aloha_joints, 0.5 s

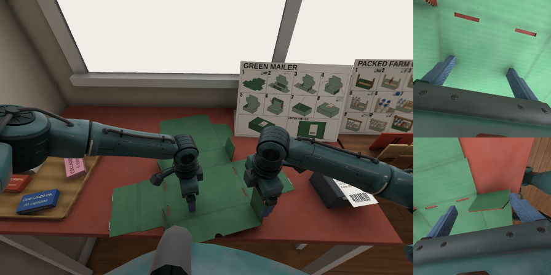R joints 43 47 -62 117 60 -96 -36, 367 -189 70, -2 0 -100, -99 -11 2, 101. L joints 83 7 -118 82 87 -61 -7, 432 2 15, 0 0 -100, 99 11 0, 100. Torso joints 442. Base. Head -8 44. Camera 107 -11 574, 71 -10 -70, -14 -99 0
[1.444, 0.128, -2.053, 1.423, 1.511, -1.067, -0.120, 0.91, 0.751, 0.816, -1.079, 2.035, 1.050, -1.672, -0.622, 0.91, 0.442, 0.000, 0.000, 0.000, -0.136, 0.773]

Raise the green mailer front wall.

[1.418, 0.118, -2.067, 1.400, 1.498, -1.048, -0.129, 0.91, 0.847, 0.735, -1.055, 1.887, 1.090, -1.713, -0.698, 0.91, 0.441, 0.000, 0.000, 0.000, -0.136, 0.773]
